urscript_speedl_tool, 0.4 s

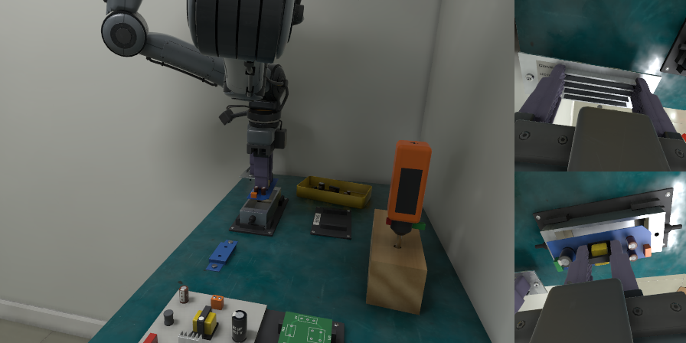R 18 245 726, 1 100 7, -24 7 -97, 25. L 12 269 923, -1 100 0, -24 0 -97, 80. Base. Camera 326, 0 30 95, 100 -2 0

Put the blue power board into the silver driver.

speedl(in_tool([-0.007, 0.002, 0.024, 0.00, 0.00, 0.00]), a=5) # right
rq_move(254) # right
speedl(in_tool([0.000, 0.000, 0.000, 0.00, 0.00, 0.00]), a=5) # left
rq_move(66) # left
set_base([0.000, 0.000, 0.000])
